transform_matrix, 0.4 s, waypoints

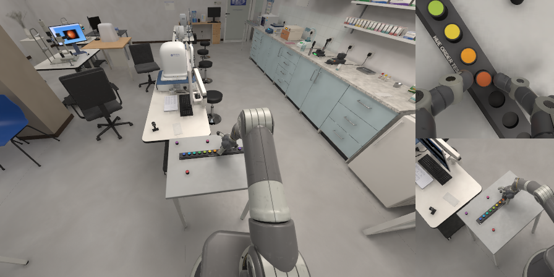R 750 124 44, 21 37 -90, 91 -41 5, 26, tips 0 -28 176, 30 99 173, 0 22 178, -30 100 174. Camera 21 163 898, 70 5 -72, 8 -100 0
matrix: 0.352 0.912 0.212 0.750 0.833 -0.409 0.372 0.124 0.426 0.045 -0.904 0.044; gripper: 0.026; thumb: 0.000 -0.028 0.176; index: 0.030 0.099 0.173; middle: 0.000 0.022 0.178; ring: -0.030 0.100 0.174

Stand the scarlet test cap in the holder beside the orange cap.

matrix: 0.352 0.911 0.213 0.717 0.833 -0.409 0.372 0.162 0.426 0.046 -0.903 0.077; gripper: 0.044; thumb: 0.000 -0.034 0.176; index: 0.030 0.122 0.159; middle: 0.000 0.033 0.178; ring: -0.030 0.122 0.160
